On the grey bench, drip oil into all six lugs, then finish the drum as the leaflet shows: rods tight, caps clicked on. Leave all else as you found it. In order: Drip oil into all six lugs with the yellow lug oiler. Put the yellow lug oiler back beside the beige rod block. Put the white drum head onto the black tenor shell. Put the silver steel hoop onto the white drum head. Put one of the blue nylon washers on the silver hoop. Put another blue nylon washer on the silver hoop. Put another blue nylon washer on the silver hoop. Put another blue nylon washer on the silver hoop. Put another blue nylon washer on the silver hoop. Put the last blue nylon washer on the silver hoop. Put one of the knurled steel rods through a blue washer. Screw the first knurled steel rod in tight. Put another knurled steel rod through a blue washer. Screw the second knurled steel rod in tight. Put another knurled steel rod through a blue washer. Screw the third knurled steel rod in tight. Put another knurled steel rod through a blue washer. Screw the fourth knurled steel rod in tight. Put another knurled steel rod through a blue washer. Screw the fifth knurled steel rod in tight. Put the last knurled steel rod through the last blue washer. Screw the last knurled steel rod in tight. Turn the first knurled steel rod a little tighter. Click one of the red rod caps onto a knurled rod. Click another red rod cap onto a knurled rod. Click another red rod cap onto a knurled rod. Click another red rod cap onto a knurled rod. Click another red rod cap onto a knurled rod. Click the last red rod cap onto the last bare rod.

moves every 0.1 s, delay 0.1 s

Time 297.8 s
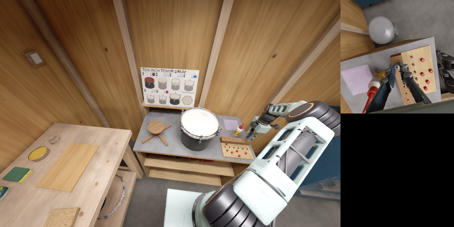C546 R645681366500600500488500401015e605564304

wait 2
R500491500
R500480500
R499463500500497500500
R495452502500492500500
R480451509500486500500
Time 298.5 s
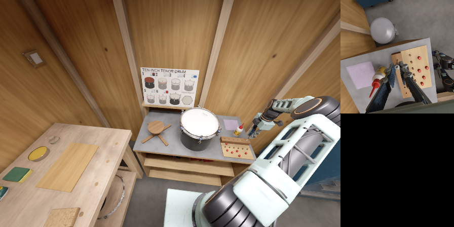C546 R645670366500600501491501400015e604559302

R465459516499481501500
R455464521499478500500
R453468522499478500500
R451469522500478501500
R451470522500478501500
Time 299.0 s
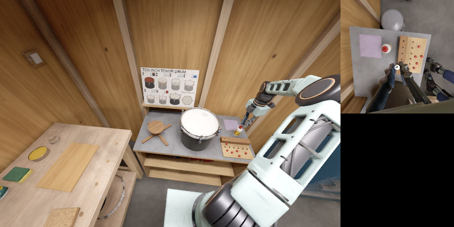C545 R624649375501600500528500404015e594543302

R452469522500478501500
R451469523500478501500
R452469523500478500500
R452470522500478500500
R452471522500478500500
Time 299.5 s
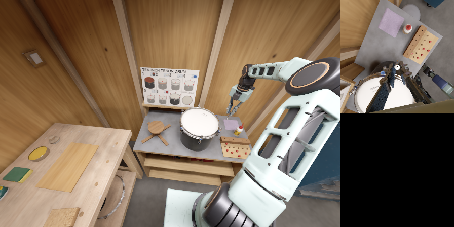C546 R598632387501600500565500424015e584535304

R457477520500480501500
R473493513500486501500
R489509505500491501500
R499511501
R501504500500499500500
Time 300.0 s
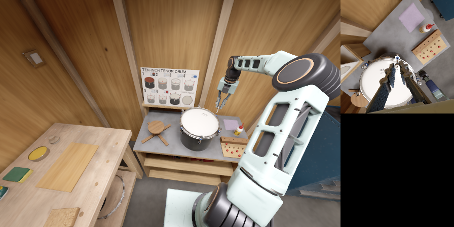C546 R582628394500600500583500445015e578535309

hold
hold
R500507499
R500513499
R500514500
